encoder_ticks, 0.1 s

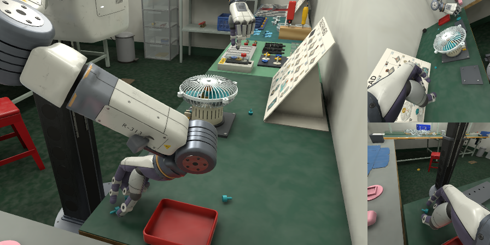R joints 71 56 -107 78 107 -99 -110, 356 -429 22, -34 -42 -84, -77 64 0, 14, tips 15 26 124, 16 67 125, 6 44 74, -10 40 66, -21 39 60. L joints 45 72 -46 117 93 -62 -23, 460 258 192, -1 0 -100, -50 87 0, 18, tips 15 -24 124, 15 -70 125, 6 -44 74, -10 -40 66, -21 -39 60. Torso joints 729. Base. Camera 628 -820 459, -28 83 -48, 95 32 0
2860,2686,828,2932,3263,916,802,14,15,26,124,16,67,125,6,44,74,-10,40,66,-21,39,60,2559,2866,1530,3382,3109,1340,1782,18,15,-24,124,15,-70,125,6,-44,74,-10,-40,66,-21,-39,60,729,0,0,2048

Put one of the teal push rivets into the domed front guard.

2851,2680,828,2922,3260,924,796,14,15,26,124,15,67,125,5,43,74,-10,41,66,-21,39,60,2559,2867,1530,3382,3109,1340,1782,18,15,-23,124,15,-69,125,6,-44,74,-10,-40,66,-22,-39,59,729,0,0,2048
